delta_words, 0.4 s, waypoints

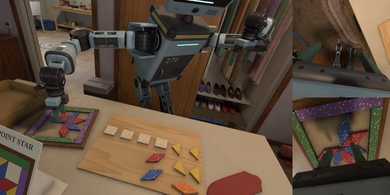R -351 525 613, -1 100 0, -6 0 100, 51. L 526 250 848, 0 100 0, -85 0 -52, 110. Base. Camera 1362, 6 53 85, 99 -11 0

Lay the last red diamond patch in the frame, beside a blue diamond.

R right 151 up 6 near 58 ccw 15 tipright 1 L right 0 B500500500
